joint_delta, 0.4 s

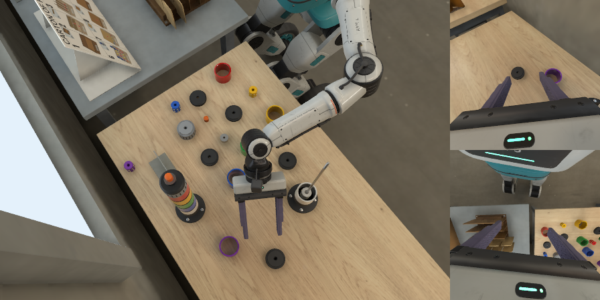R joints 128 4 -83 90 -51 98 -89, 300 53 297, 0 0 -100, 0 100 0, 128. L joints 100 70 -109 68 -127 69 80, 529 734 97, 22 67 -71, 95 -32 0, 78. Torso joints 201. Base. Camera 632 824 1132, -10 -31 -94, -91 41 -4

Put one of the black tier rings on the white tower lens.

R500500500500500500500500 L435470506343537407453500 B500500500
